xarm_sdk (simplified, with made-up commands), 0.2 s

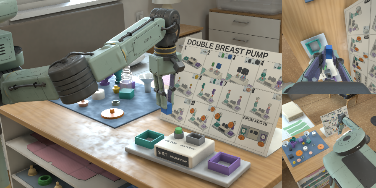R 584 -315 135, -1 1 -100, 97 -25 -1, 19. Base. Camera -326 -1173 634, 64 68 -35, 71 -70 -5
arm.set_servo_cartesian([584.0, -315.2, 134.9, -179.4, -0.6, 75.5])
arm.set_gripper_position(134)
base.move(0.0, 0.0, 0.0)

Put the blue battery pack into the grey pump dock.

arm.set_servo_cartesian([569.5, -369.5, 141.8, -179.5, -0.4, 83.0])
arm.set_gripper_position(67)
